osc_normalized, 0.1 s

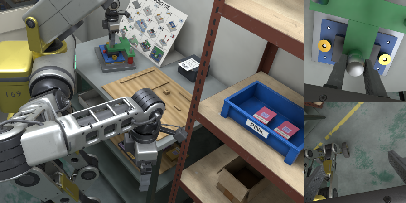R 274 -378 316, 0 0 -100, 0 -100 0, 110. L 273 588 116, 1 1 -100, 17 -99 -1, 29. Base. Camera 153 -895 985, 19 74 -65, 98 -16 10

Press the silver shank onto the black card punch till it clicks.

[0.000, 0.000, 0.000, 0.000, 0.000, 0.000, -1.00, -0.002, 0.001, -0.009, 0.000, 0.000, 0.000, 1.00, 0.000, 0.000, 0.000]
